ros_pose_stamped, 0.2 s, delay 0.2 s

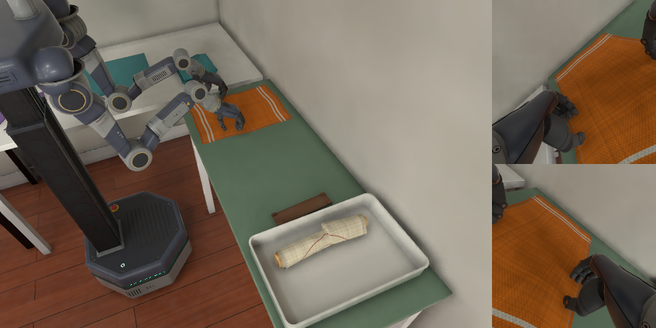R 550 -110 823, 0 0 -100, 100 -5 0, 34, tips 15 22 125, 21 71 125, 4 71 125, -13 72 122, -27 74 110. L 561 102 824, 0 0 -100, -100 5 0, 34, tips 15 -22 125, 21 -71 125, 4 -71 125, -13 -71 122, -27 -74 109. Base. Camera 269 -1109 1681, 22 66 -72, 93 -37 -6
right_pose: {position: {x: 0.5503, y: -0.1096, z: 0.8232}, orientation: {x: -0.724, y: -0.690, z: 0.000, w: 0.002}}
right_gripper: {position: 0.0340}
right_thumb: {thumb_x: 0.0150, thumb_y: 0.0222, thumb_z: 0.1246}
right_index: {index_x: 0.0209, index_y: 0.0713, index_z: 0.1254}
right_middle: {middle_x: 0.0039, middle_y: 0.0711, middle_z: 0.1255}
right_ring: {ring_x: -0.0126, ring_y: 0.0720, ring_z: 0.1217}
right_little: {little_x: -0.0272, little_y: 0.0739, little_z: 0.1095}
left_pose: {position: {x: 0.5606, y: 0.1020, z: 0.8239}, orientation: {x: -0.691, y: 0.723, z: 0.002, w: 0.000}}
left_gripper: {position: 0.0340}
left_thumb: {thumb_x: 0.0150, thumb_y: -0.0219, thumb_z: 0.1247}
left_index: {index_x: 0.0209, index_y: -0.0708, index_z: 0.1255}
left_middle: {middle_x: 0.0041, middle_y: -0.0709, middle_z: 0.1252}
left_ring: {ring_x: -0.0127, ring_y: -0.0714, ring_z: 0.1216}
left_little: {little_x: -0.0273, little_y: -0.0743, little_z: 0.1093}
base: {forward: 0.0000, left: 0.0000, turn_left: 0.000}

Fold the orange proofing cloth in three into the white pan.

right_pose: {position: {x: 0.5504, y: -0.1096, z: 0.8222}, orientation: {x: -0.724, y: -0.690, z: 0.000, w: 0.001}}
right_thumb: {thumb_x: 0.0146, thumb_y: 0.0220, thumb_z: 0.1249}
right_index: {index_x: 0.0209, index_y: 0.0715, index_z: 0.1256}
right_little: {little_x: -0.0271, little_y: 0.0738, little_z: 0.1095}
left_pose: {position: {x: 0.5612, y: 0.1023, z: 0.8223}, orientation: {x: -0.691, y: 0.723, z: 0.001, w: 0.001}}
left_gripper: {position: 0.0341}
left_thumb: {thumb_x: 0.0154, thumb_y: -0.0216, thumb_z: 0.1244}
left_index: {index_x: 0.0209, index_y: -0.0710, index_z: 0.1255}
left_middle: {middle_x: 0.0040, middle_y: -0.0703, middle_z: 0.1248}
left_ring: {ring_x: -0.0127, ring_y: -0.0721, ring_z: 0.1217}
left_little: {little_x: -0.0272, little_y: -0.0741, little_z: 0.1093}
base: {forward: 0.0001, left: 0.0000, turn_left: 0.000}
